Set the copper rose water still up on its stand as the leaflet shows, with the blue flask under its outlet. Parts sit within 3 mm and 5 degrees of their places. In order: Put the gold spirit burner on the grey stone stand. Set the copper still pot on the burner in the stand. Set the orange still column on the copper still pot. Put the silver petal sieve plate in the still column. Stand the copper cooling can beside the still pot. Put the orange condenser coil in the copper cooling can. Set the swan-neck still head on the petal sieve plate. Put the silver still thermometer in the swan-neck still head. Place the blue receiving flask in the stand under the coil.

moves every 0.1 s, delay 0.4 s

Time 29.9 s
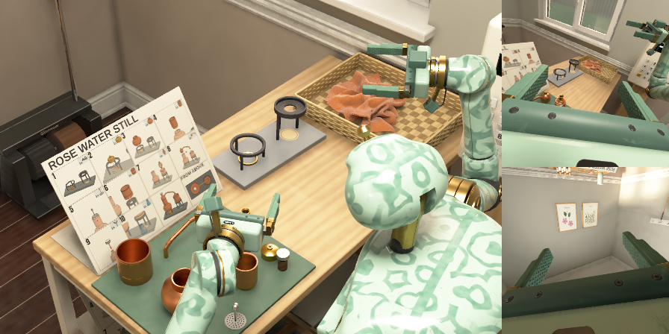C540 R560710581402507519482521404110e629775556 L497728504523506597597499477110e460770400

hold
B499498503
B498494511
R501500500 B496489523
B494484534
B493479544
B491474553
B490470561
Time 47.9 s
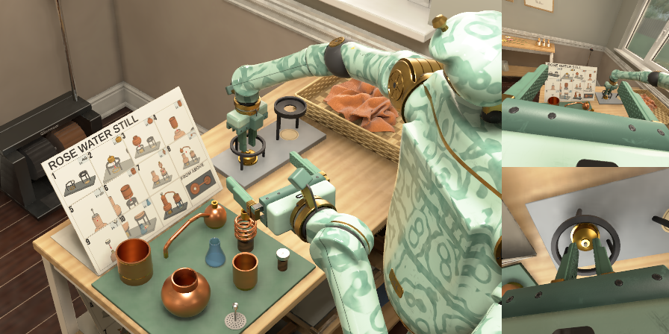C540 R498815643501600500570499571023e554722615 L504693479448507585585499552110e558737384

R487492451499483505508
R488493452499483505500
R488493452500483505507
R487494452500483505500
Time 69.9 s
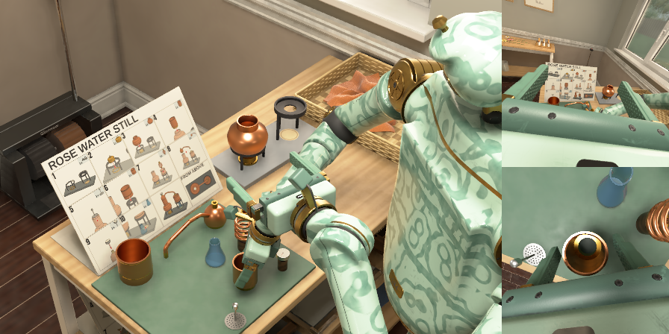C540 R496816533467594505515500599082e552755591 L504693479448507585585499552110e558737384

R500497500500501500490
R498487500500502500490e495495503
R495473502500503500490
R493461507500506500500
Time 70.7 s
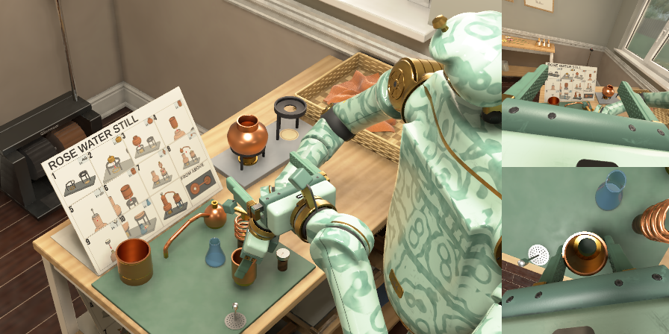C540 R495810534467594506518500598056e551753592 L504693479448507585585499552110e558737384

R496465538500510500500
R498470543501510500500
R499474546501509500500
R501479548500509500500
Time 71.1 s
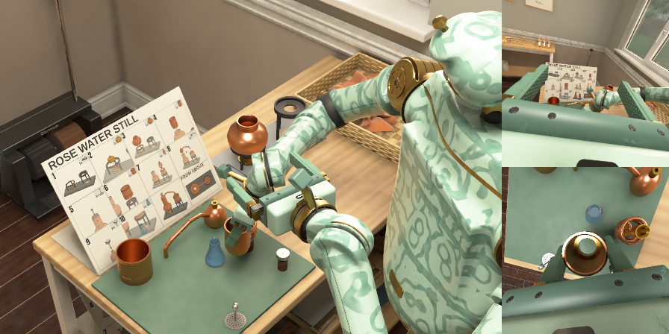C540 R491791542468594510530500595056e547745598 L504693479448506585585499552110e558737384

R502482550500509500500
R503485551500509500500
R504487551500509500500
R504490549500509500500
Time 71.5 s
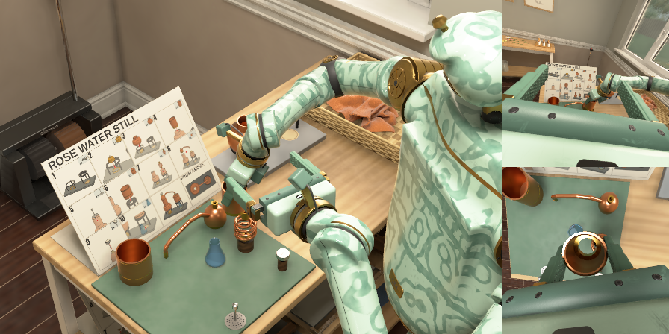C540 R489778560469594515543500590056e550730610 L504693479448506585585499552110e558737384

R504491549500509500500
R505493551500509500500
R506495553501509500500
R506497553501509500500
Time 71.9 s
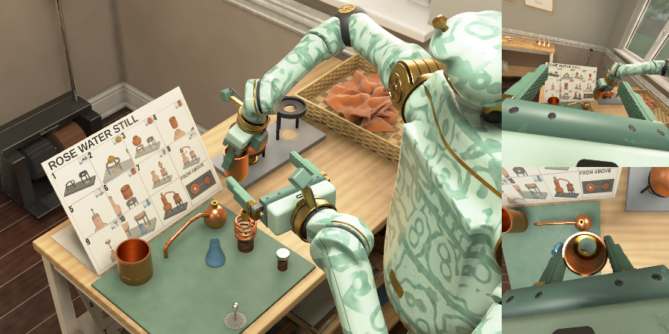C540 R490773579471594518554500584056e556701620 L504693479448507585585499552110e558737384

R507499552500509500500
R507502551500509500500
R507504551501509500500
R508506549501507500500
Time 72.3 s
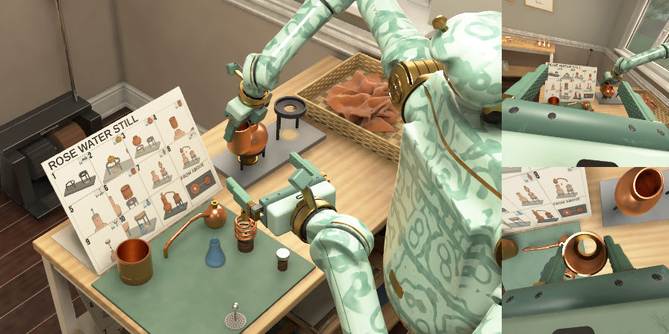C540 R492770605475594522566500575056e559675618 L504693479448506585585499552110e558737384

R508508546500505500500
R506509536500503500500
R504510523
R502506510
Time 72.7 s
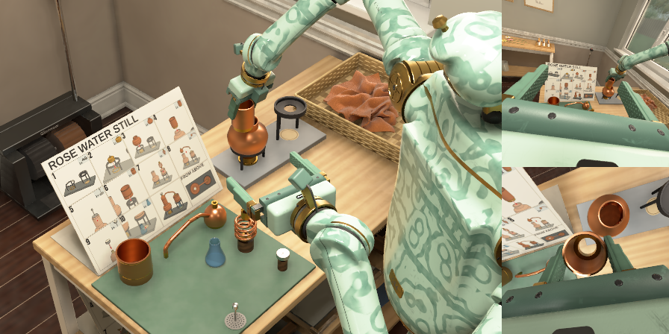C540 R494771625477594525574500567056e561672617 L504693479448507585585499552110e558737384

hold
R500499500
hold
hold
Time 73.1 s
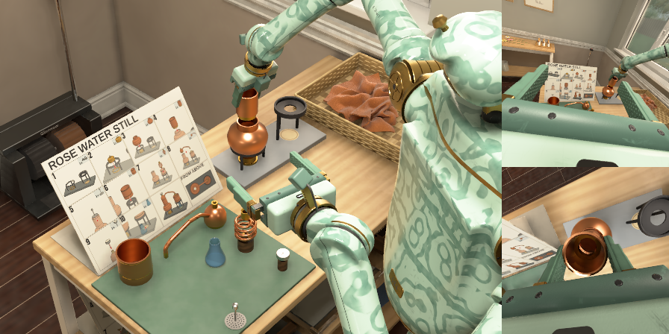C540 R496775643479594526578500562056e562676619 L504693479448507585585499552110e558737384

hold
hold
R501504499
R502508500
R501510501
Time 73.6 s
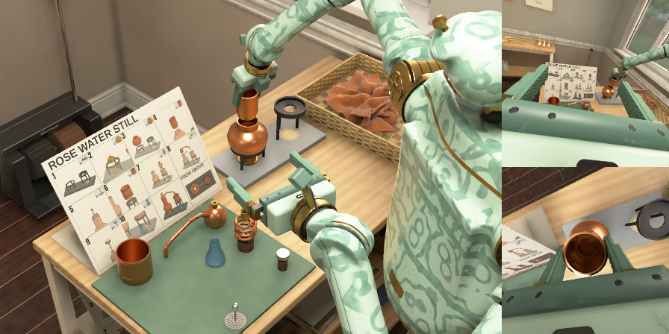C540 R496776644479594527578500562056e562676619 L504693479448507585585499552110e558737384

R501509500
R500508499
R500507500
R500507499
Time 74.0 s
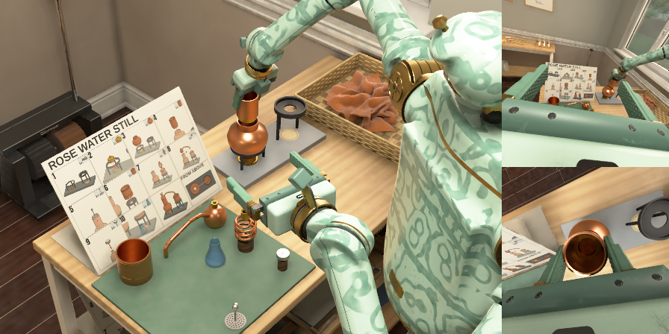C540 R497778644479594527578500562056e561678619 L504693479448507585585499552110e558737384

R500507499
R500504499
hold
hold
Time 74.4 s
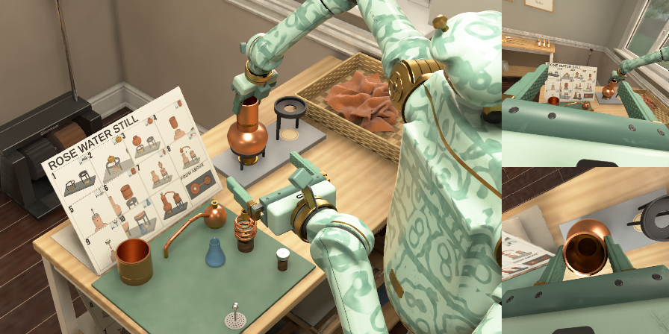C540 R497782644479594527578499562056e561681620 L504693479448507585585499552110e558737384

R500501499500500500519
hold
R500500500
hold
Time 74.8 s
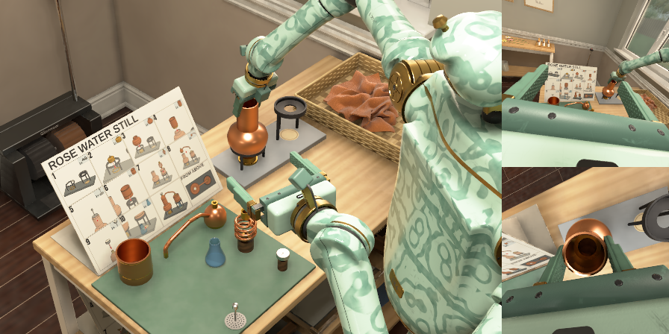C540 R497784644479594527578499562056e560682620 L504693479448507585585499552110e558737384

R500498500
R501490498
R503480497
R504472496
R503469491500498500500
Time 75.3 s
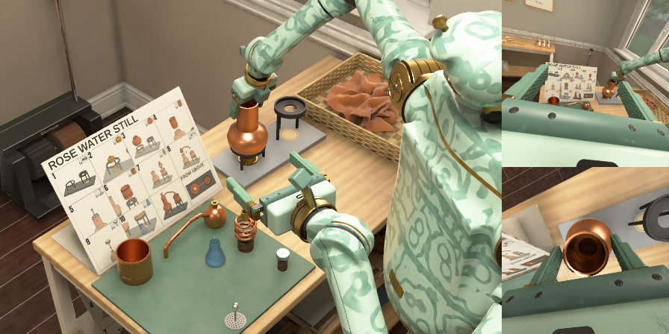C540 R497784644479594527578499562075e560683620 L504693479448507585585499552110e558737384

R501477475500494500500
R500488459499491500497
R499497451499489500500e503493498
R499503448500489500495
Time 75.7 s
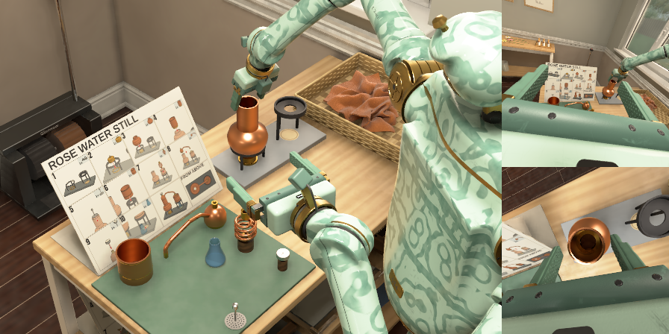C540 R497775643479594527578499562075e562676619 L504693479448507585585499552110e558737384

R499507448500489500500
R499509449499489499496
R499510448499488500500
R499510449500488500496
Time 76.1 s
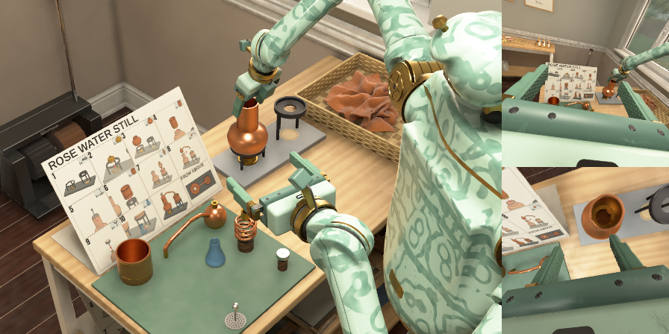C540 R497770625475594524569500573067e564668617 L504693479448507585585499552110e558737384

R499510450500489500500
R499511449499489500495
R499512448499489500500
R499513449500489500496
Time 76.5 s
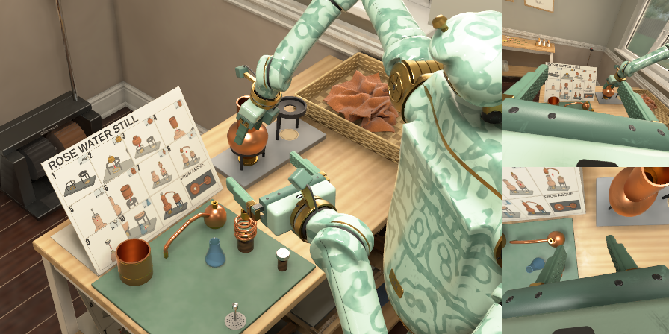C540 R498774602472594519555499583059e561673618 L504693479448507585585499552110e558737384

R499513450500489500500
R499513450500489500496e494574488
R499513450500489500500
R499513449500488500495
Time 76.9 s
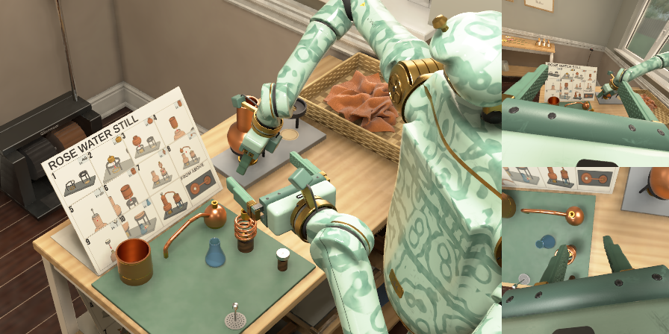C540 R497779580469594514540499592050e557690620 L504693479448507585585499552110e558737384

R499514450500488500500
R499514450500489500496
R499514451500489501500
R499515450499489501500
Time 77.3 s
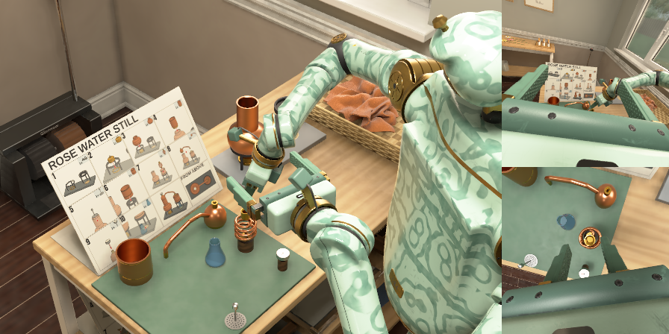C540 R497785558468594509524499597041e554722615 L504693479448507585585499552110e558737384

R499516451499489500500
R499516451500489500500
R499517453500491500500
R499518456499494500500
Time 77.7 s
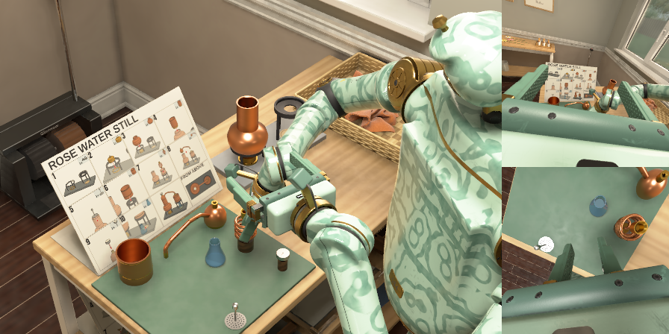C540 R497791536466594503507499600037e548742601 L504693479448507585585499552110e558737384

R499516466
R499514478
R499508490
hold
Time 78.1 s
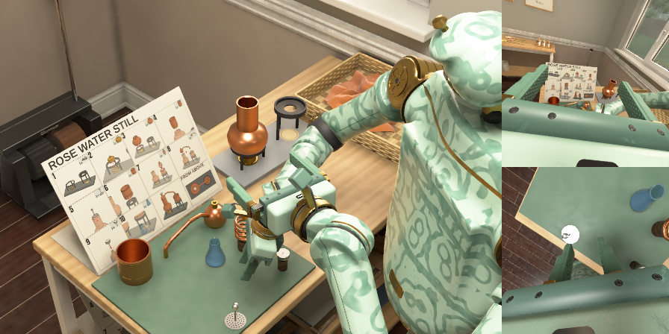C540 R496799514467594498492499600037e543754584 L504693479448507585585499552110e558737384

R501500500
hold
R500500500
hold
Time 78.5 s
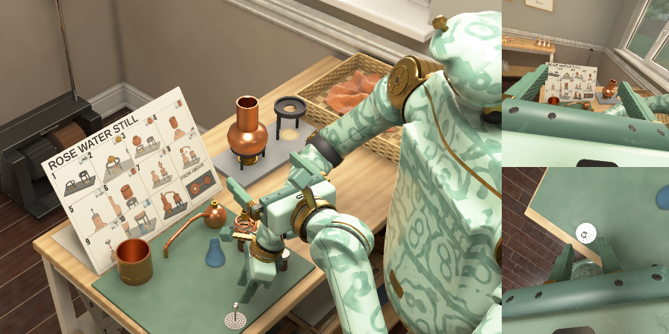C540 R496804506467594497491500600037e542759574 L504693479448507585585499552110e558737384

R498503500
R495509499
R492515498
R492517499
R494516500500500501500
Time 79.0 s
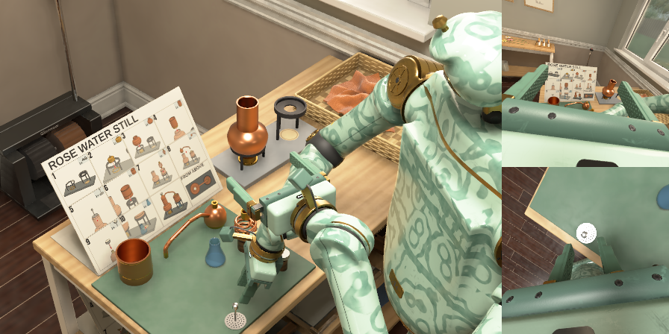C540 R496804506467594497491500600037e542759574 L504693479448507585585499552110e558737384

R496512500
R498508499
R499503499
R500500500
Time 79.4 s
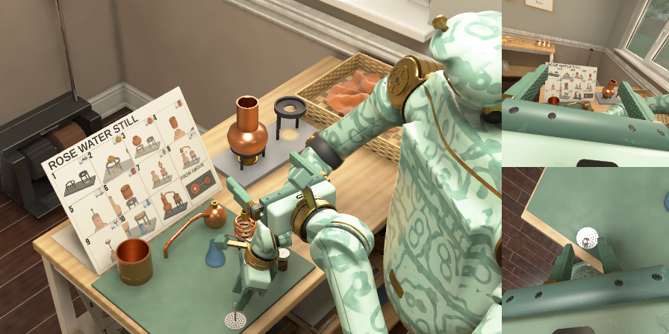C540 R493809505467594497491500600037e542759573 L504693479448507585585499552110e558737384

hold
R500499500500500500462
hold
R500500500
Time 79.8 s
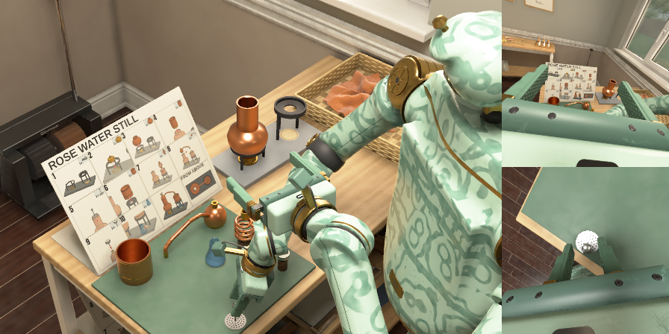C540 R492814505466594497491500600037e542760572 L504693479448507585585499552110e558737384

hold
R500493502
R498481504500502500500
R496470512500505500500
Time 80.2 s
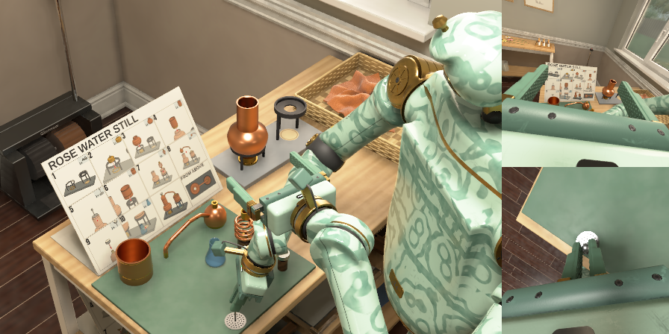C540 R491814505466594497491500600011e542760572 L504693479448507585585499552110e558737384

R495464525500508500500
R496464537500510500500
R498467543501511500500e500482531
R500471546501510500500
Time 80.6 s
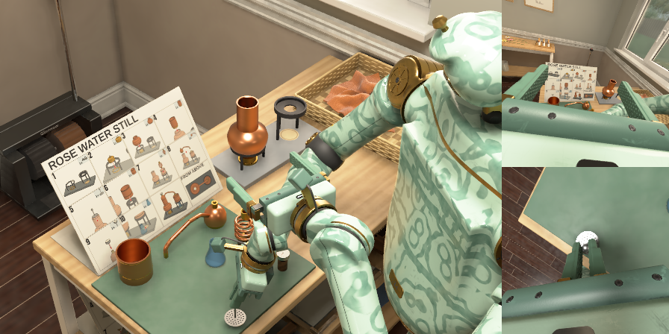C540 R491811506466594497492500600011e541759573 L504693479448507585585499552110e558737384

R501473548500510499500
R502476549500510499500
R502477551501511500500
R503479551501511500500
